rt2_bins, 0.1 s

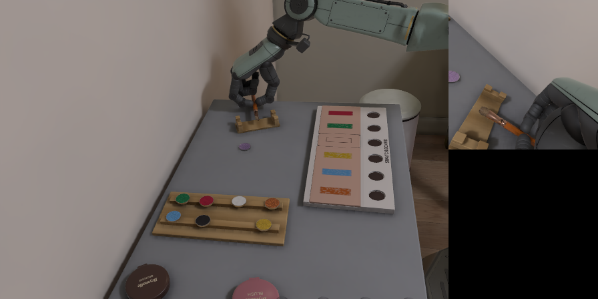R 705 -101 12, 0 5 -100, 99 16 1, 0, tips 23 44 128, 25 66 130, 8 52 83, -13 48 73. Base. Camera 546 811 548, 21 -79 -58, -98 -19 -11

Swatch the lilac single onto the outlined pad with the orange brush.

0 128 130 131 128 128 115 255 128 128 128 128 128 128 128 128 127 128 128 128 128 128 128
